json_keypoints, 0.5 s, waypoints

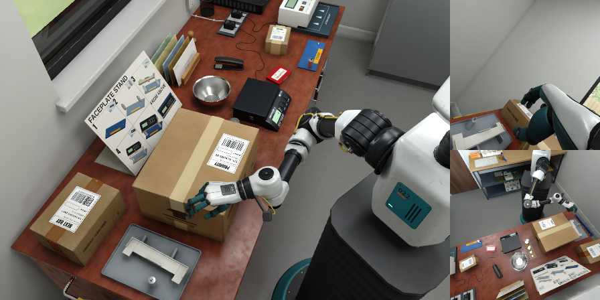R 405 -385 266, 59 -28 -76, 69 -33 65, 47, tips 15 16 125, 24 77 125, 6 78 125, -10 40 66, -22 39 59. Base. Camera 681 107 1284, -37 -49 -79, -79 61 -1
{"arm": {"points": [334.3, -351.9, 357.3, 381.7, -374.2, 244.2, 427.7, -396.1, 287.7], "thumb": [14.7, 15.7, 124.7], "index": [24.1, 77.3, 125.5], "middle": [5.9, 78.1, 125.5], "ring": [-10.0, 40.2, 65.8], "little": [-21.6, 39.4, 59.1]}, "base": [0.0, 0.0, 0.000]}

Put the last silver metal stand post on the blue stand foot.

{"arm": {"points": [333.3, -354.1, 357.6, 380.4, -375.6, 244.3, 426.6, -397.8, 287.6], "thumb": [14.8, 15.4, 124.7], "ring": [-10.0, 40.2, 65.1], "little": [-21.4, 39.5, 59.1]}, "base": [26.5, 22.0, 0.070]}
